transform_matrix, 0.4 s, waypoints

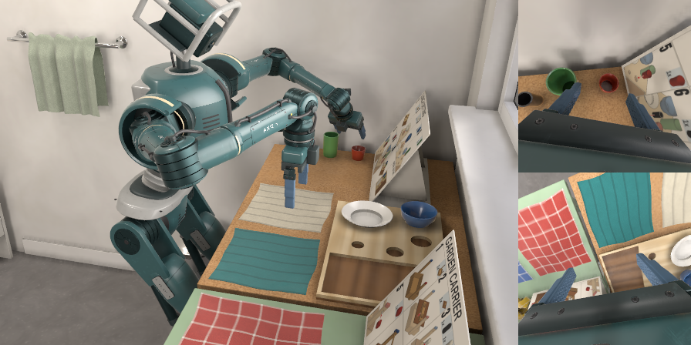R 403 -219 1027, 0 0 -100, 0 100 0, 110. L 418 534 880, 16 61 -78, 96 -27 -1, 82. Base. Camera 657 -1284 1616, -28 85 -45, 95 31 0
right matrix: -1.000 0.000 0.000 0.403 0.000 1.000 0.001 -0.219 0.000 0.001 -1.000 1.027; gripper: 0.110
left matrix: 0.215 0.963 0.162 0.418 0.748 -0.269 0.606 0.534 0.627 -0.009 -0.779 0.880; gripper: 0.082
base: 0.000 0.000 0.000

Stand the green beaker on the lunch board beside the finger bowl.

right matrix: -1.000 0.000 0.000 0.404 0.000 1.000 0.000 -0.219 0.000 0.000 -1.000 1.027
left matrix: 0.084 0.995 0.061 0.344 0.762 -0.104 0.639 0.602 0.642 -0.007 -0.766 0.881
